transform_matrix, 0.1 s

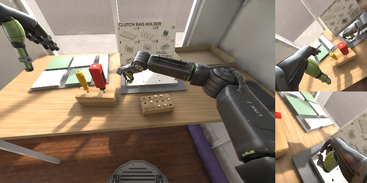R 578 63 37, 6 4 -100, 81 58 7, 1, tips 17 34 106, 19 56 108, 7 45 63, -10 43 56, -22 42 51. L 383 281 305, 0 0 -100, -100 0 0, 96, tips 15 12 123, 21 -106 124, 4 -106 125, -13 -107 122, -28 -104 102. Base. Head 0 47. Camera 102 2 454, 68 0 -73, 0 -100 0
right matrix: -0.579 0.813 0.057 0.578 0.815 0.577 0.044 0.063 0.003 0.072 -0.997 0.037; gripper: 0.001; thumb: 0.017 0.034 0.106; index: 0.019 0.056 0.108; middle: 0.007 0.045 0.063; ring: -0.010 0.043 0.056; little: -0.022 0.042 0.051
left matrix: 0.000 -1.000 -0.003 0.383 -1.000 0.000 -0.002 0.281 0.002 0.003 -1.000 0.305; gripper: 0.096; thumb: 0.015 0.012 0.123; index: 0.021 -0.106 0.124; middle: 0.004 -0.106 0.125; ring: -0.013 -0.107 0.122; little: -0.028 -0.104 0.102
base: 0.000 0.000 0.000
head: 0.001 0.823

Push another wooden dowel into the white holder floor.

right matrix: -0.582 0.811 0.059 0.573 0.813 0.581 0.043 0.060 0.001 0.073 -0.997 0.063; gripper: 0.010; thumb: 0.017 0.030 0.106; index: 0.018 0.064 0.108; middle: 0.007 0.043 0.069; ring: -0.010 0.040 0.060; little: -0.021 0.041 0.053
left matrix: 0.000 -1.000 0.000 0.382 -1.000 0.000 -0.002 0.281 0.002 0.000 -1.000 0.306
head: -0.001 0.822
